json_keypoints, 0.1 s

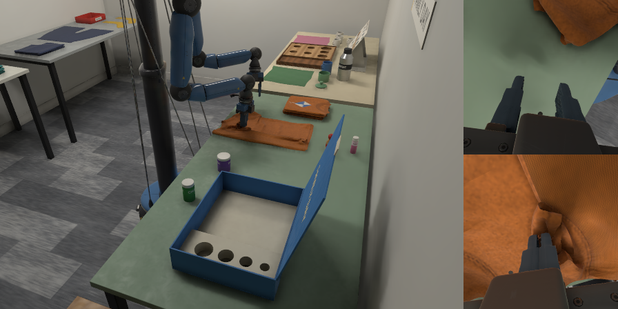R 318 -135 33, -6 3 -100, -60 -80 1, 3. L 408 133 71, -4 -42 -91, -100 9 0, 42. Base. Camera 157 -1697 881, 5 83 -55, 100 -7 -1
{"right": {"points": [325.8, -139.0, 153.1, 325.4, -126.1, 33.3, 311.4, -144.8, 33.6]}, "left": {"points": [411.9, 183.2, 179.7, 376.7, 135.3, 71.0, 438.5, 129.9, 71.0]}, "base": [0.0, 0.0, 0.000]}

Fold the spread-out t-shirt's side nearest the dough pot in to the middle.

{"right": {"points": [325.2, -132.3, 163.4, 323.5, -118.8, 43.6, 311.6, -138.0, 43.7]}, "base": [0.0, -0.3, 0.001]}
